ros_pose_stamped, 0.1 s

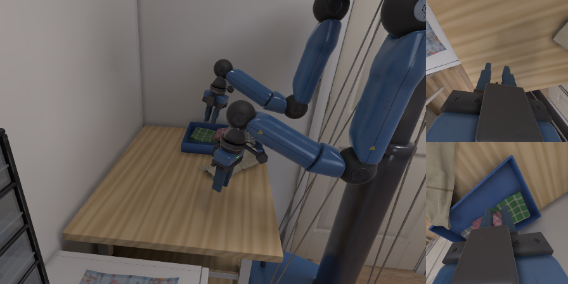R 458 -292 137, 17 -3 -99, 85 -51 16, 22. L 424 148 114, 15 -4 -99, -54 -84 -5, 27. Base. Camera 480 828 583, -3 -90 -44, -100 0 6
right_pose: {position: {x: 0.4582, y: -0.2924, z: 0.1372}, orientation: {x: 0.866, y: 0.493, z: 0.066, w: 0.056}}
right_gripper: {position: 0.0219}
left_pose: {position: {x: 0.4244, y: 0.1483, z: 0.1143}, orientation: {x: -0.956, y: 0.282, z: -0.080, w: 0.003}}
left_gripper: {position: 0.0274}
base: {forward: 0.0000, left: 0.0000, turn_left: 0.000}

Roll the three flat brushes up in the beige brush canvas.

right_pose: {position: {x: 0.4582, y: -0.2924, z: 0.1372}, orientation: {x: 0.866, y: 0.493, z: 0.066, w: 0.055}}
left_pose: {position: {x: 0.4337, y: 0.1109, z: 0.1047}, orientation: {x: -0.950, y: 0.306, z: -0.067, w: -0.004}}
left_gripper: {position: 0.0304}
base: {forward: -0.0002, left: 0.0000, turn_left: 0.000}
